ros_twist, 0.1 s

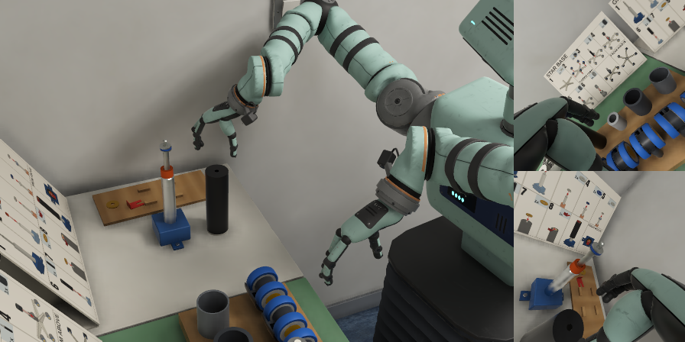R 415 -424 218, 0 0 -100, 63 -77 0, 65, tips 13 1 105, 18 79 105, 3 78 105. L 405 20 255, 0 0 -100, -100 0 0, 81, tips 13 10 103, 18 -89 104, 3 -89 105. Base. Camera 877 517 873, -42 -71 -56, -87 50 3

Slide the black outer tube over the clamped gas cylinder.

right_twist: {linear: {x: 0.001, y: -0.003, z: -0.074}, angular: {x: -0.09, y: -0.02, z: -0.11}}
right_gripper: {position: 0.061}
right_thumb: {thumb_x: 0.000, thumb_y: -0.083, thumb_z: -0.009}
right_index: {index_x: 0.000, index_y: 0.021, index_z: -0.011}
right_middle: {middle_x: 0.000, middle_y: 0.018, middle_z: 0.000}
left_twist: {linear: {x: 0.000, y: 0.000, z: 0.000}, angular: {x: 0.00, y: 0.00, z: 0.00}}
left_gripper: {position: 0.081}
left_thumb: {thumb_x: 0.000, thumb_y: 0.000, thumb_z: 0.000}
left_index: {index_x: 0.000, index_y: 0.000, index_z: 0.000}
left_middle: {middle_x: 0.000, middle_y: 0.000, middle_z: 0.000}
cmd_vel: {linear: {x: 0.000, y: 0.000}, angular: {z: 0.00}}
